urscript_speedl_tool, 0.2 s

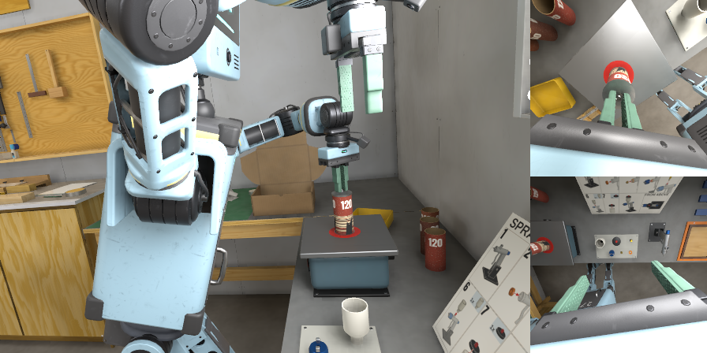R 139 17 503, 0 100 0, 5 0 -100, 110. L 190 259 917, 0 100 0, -89 0 -45, 12. Base. Camera 531, -3 21 98, 99 12 0

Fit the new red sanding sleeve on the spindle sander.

speedl(in_tool([0.000, 0.000, 0.000, 0.00, 0.00, 0.00]), a=5) # right
rq_move(0) # right
speedl(in_tool([-0.001, 0.001, -0.001, 0.00, -0.01, -2.16]), a=5) # left
rq_move(255) # left
set_base([0.000, 0.000, 0.00])
